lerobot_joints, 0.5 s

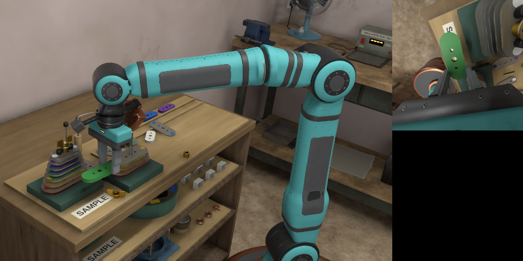R joints -53 -2 100 0 81 143, 411 464 115, 0 0 -100, 100 0 0, 38. Camera -363 1136 772, 53 -71 -47, -76 -64 10
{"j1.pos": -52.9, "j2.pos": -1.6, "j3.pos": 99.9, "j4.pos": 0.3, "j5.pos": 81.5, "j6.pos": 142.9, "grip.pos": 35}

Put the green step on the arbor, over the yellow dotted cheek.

{"j1.pos": -42.3, "j2.pos": -6.9, "j3.pos": 97.3, "j4.pos": -0.1, "j5.pos": 89.6, "j6.pos": 128.0, "grip.pos": 27}
